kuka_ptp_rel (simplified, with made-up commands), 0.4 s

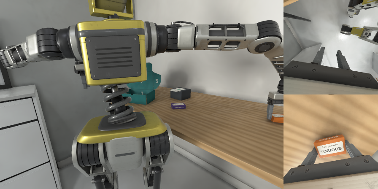R joints 96 116 -134 51 115 -59 -45, 2 -739 21, 0 0 -100, -44 -90 0, 83. L joints 77 61 -73 140 91 -98 -13, 287 200 202, -1 0 -100, -100 0 1, 40. Torso joints 424. Base. Camera -497 -24 326, 96 -11 -25, -13 -99 -6

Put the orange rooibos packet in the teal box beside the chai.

R: PTP_REL {A1 -18.99, A2 8.34, A3 25.37, A4 18.23, A5 -5.33, A6 -6.78, A7 7.69}
R: GRIP(81.5)
L: PTP_REL {A1 0.06, A2 -0.11, A3 0.02, A4 -0.05, A5 0.07, A6 -0.07, A7 0.06}
